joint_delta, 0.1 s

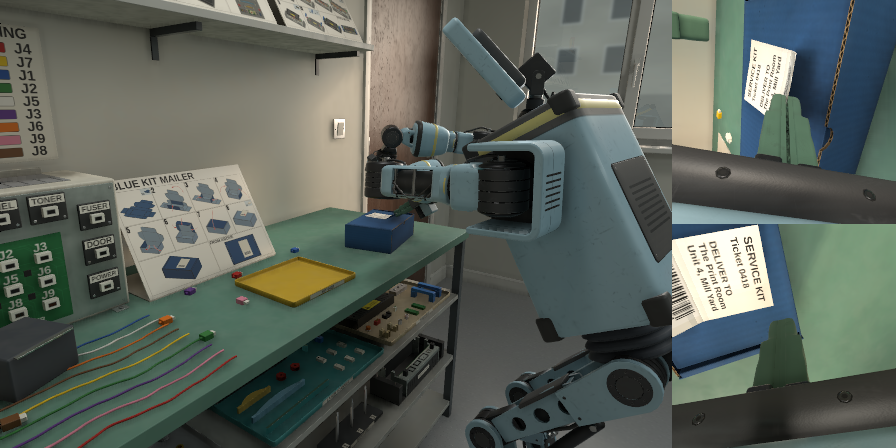R joints 125 14 -88 59 87 -83 -65, 684 -93 142, 22 8 -97, 91 33 23, 0. L joints 116 -3 -97 93 32 -97 14, 570 -77 101, 81 11 -57, -56 -8 -82, 0. Torso joints 358. Base. Camera -313 1072 441, 69 -67 -26, -70 -72 0

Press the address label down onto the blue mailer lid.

R500500500501500500500500 L500502500502500500500501 B500500500
